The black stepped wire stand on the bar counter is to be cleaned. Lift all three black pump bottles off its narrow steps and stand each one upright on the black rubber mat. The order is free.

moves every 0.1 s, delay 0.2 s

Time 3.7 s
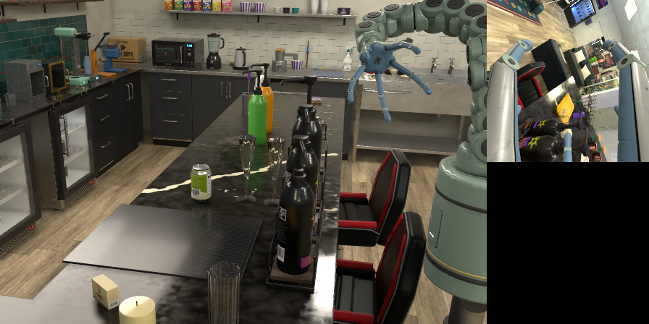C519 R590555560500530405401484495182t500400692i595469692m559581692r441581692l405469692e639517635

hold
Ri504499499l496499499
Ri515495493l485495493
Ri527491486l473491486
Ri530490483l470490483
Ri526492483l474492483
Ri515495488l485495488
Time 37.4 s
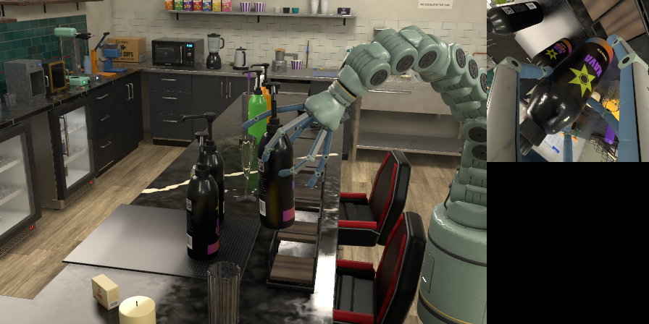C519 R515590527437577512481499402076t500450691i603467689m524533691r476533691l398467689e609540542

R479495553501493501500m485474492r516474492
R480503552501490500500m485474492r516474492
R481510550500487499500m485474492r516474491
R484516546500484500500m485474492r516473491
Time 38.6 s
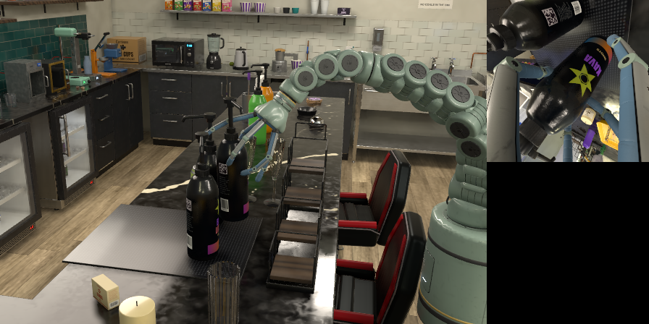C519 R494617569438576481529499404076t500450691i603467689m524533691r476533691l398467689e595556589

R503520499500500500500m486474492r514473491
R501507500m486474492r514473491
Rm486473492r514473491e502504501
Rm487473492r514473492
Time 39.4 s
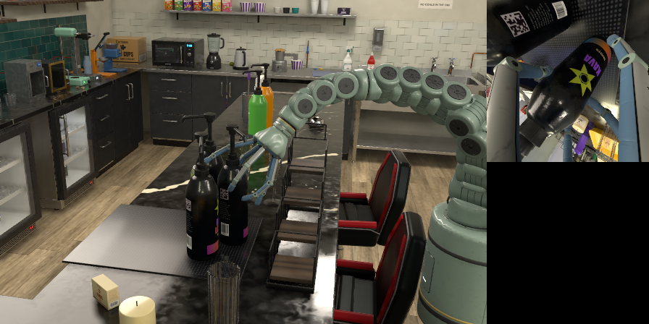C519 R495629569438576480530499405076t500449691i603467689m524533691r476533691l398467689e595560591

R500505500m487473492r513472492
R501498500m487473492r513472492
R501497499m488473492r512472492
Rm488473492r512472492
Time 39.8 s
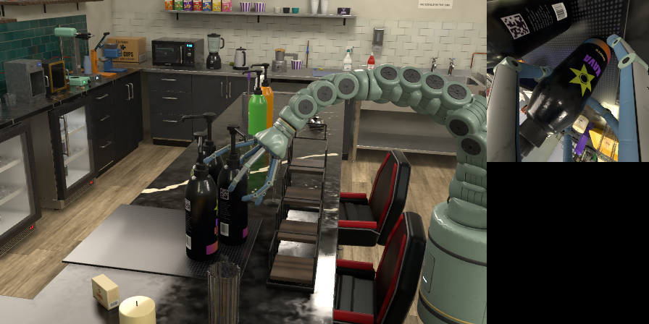C519 R495629569438576480530499405075t500449691i603467689m524533691r476533691l398467689e595560592

Rm488473492r512472492
Rm488473492r512472492
Rm488473492r512472492
Rm488473492r512472492
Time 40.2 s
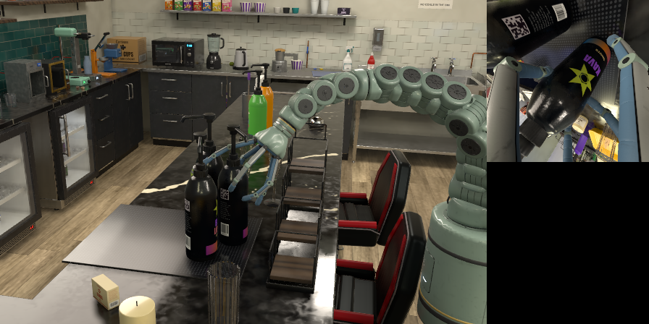C519 R495629569438576480530499405075t500449691i603467689m524533691r476533691l398467689e595560591

R500500500m488472492r512472492
R500502500m489472492r511472492
R501504500m489472492r511471492
R501498500m489472492r511471492
Rm489472492r511471492
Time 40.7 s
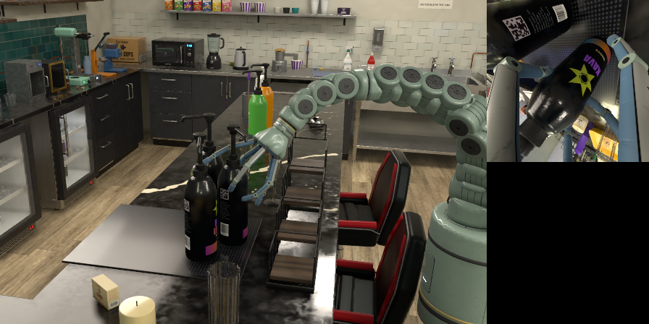C519 R495629569438576480530499405075t500449691i603467689m524533691r476533691l398467689e595560592

Rm489472492r511471492
R500498500m489472492r510471492
Rm490472492r510471492
Rm490472492r510471492
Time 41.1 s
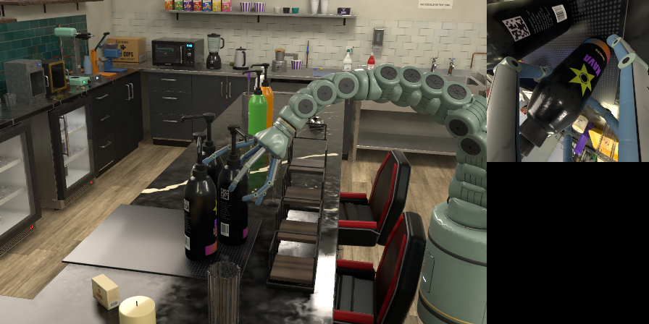C519 R495629569438576480530499405075t500449691i603467689m524533691r476533691l398467689e595560591

R500501500t500524496m493483496r507483496
R500502500t500504500m499497500r501497500
R500502500t500499500m500501500r500501500
Rt500499500m501501500r499501500
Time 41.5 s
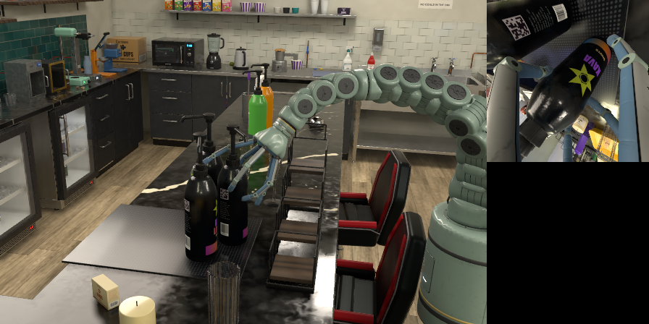C519 R495629569438576480530499405077t500448691i603467689m524533691r476533691l398467689e595560591

Rt500499500m501502500r499502500
Rt500499500m501502500r498502500
Rt500494500i513496493m507509500r494509500l487496493
Rt500488500i520494489m510514500r490514500l480494489
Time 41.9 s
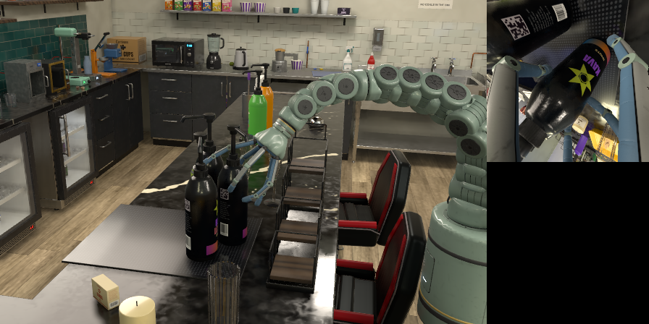C519 R495630569438576480530499405082t500446691i603467689m525535691r475535691l398467689e595561591

Rt500485500i520494488m512516500r488516500l474492485
R501497501t500491500i518494488l480493486
R502489504t500498500i515495489l486496489
R504478508500499500500t500503500i511496491
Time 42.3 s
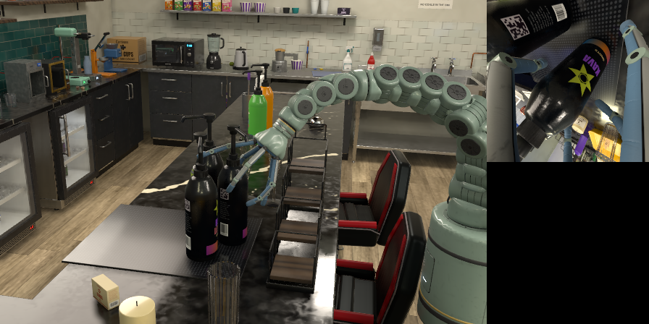C519 R495629569438576480530499405119t500430691i626459675m538552691r462552691l370458673e595560591

R507467513500497500500i505498495l495499496
R511459517500495500500
R515455519501492501500i503499497
R516453520503490503500i505498495
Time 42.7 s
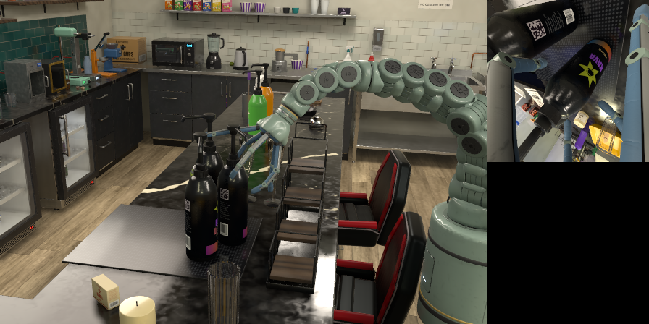C519 R498616574439576478534499406120t500433691i635456669m539553691r461553691l362455666e599555594

R517452519505490505500
R518452517506491505500
R520453514506496504500i503499497
R521456510504500503500
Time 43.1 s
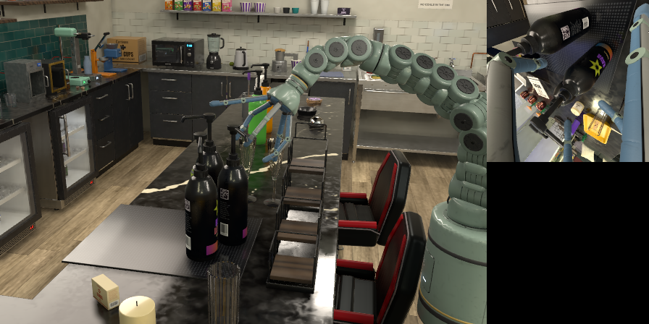C519 R506596582438573474546508412120t500433691i637456667m539553691r461553691l362455666e606546599

R526465506501504502500
R529475505498506501500
R532487503494506499500
R530494502493506499500
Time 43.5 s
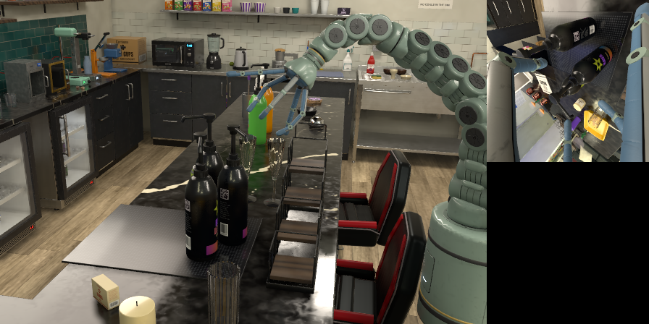C519 R516581585434572478542512410120t500433691i637455667m539553691r461553691l362455666e619536603

R523500501493505499500
R515504500495503499500e515504513
R506502500e506504508
R502501500
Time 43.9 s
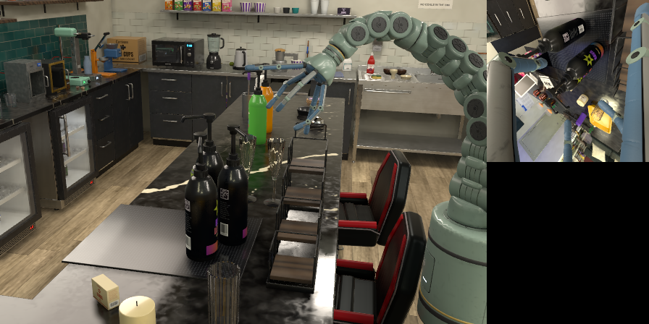C519 R526580586432570477534503406120t500433691i637455667m539553691r461553691l362455666e630535610

hold
hold
hold
hold
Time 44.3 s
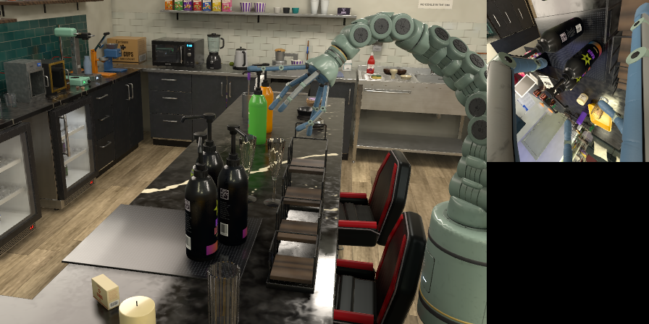C519 R526580586432570477535502406120t500433691i637455667m539553691r461553691l362455666e630536611

hold
hold
hold
hold
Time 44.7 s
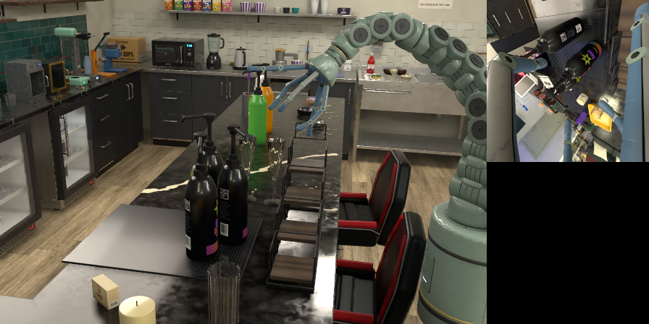C519 R526580586432570477535502406120t500433691i637455667m539553691r461553691l362455666e630536611

hold
hold
hold
hold
